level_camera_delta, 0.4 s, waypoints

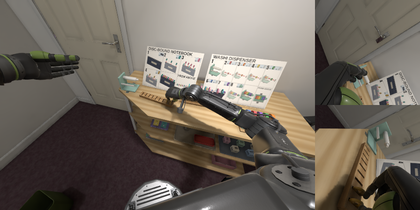R 91 492 511, 8 90 44, -86 -16 48, 5, tips 15 33 124, 16 61 126, 6 44 74, -10 40 66, -21 39 60. L -287 156 364, 78 20 59, 62 -34 -70, 96, tips 15 12 123, 21 -106 124, 4 -106 125, -13 -107 122, -28 -104 102. Base. Camera 545, 0 73 69, 100 0 0

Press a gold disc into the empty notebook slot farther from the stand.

R499512500500500500495t500505500i501491500m500500500r500500500l500500500 L500500500500500500500
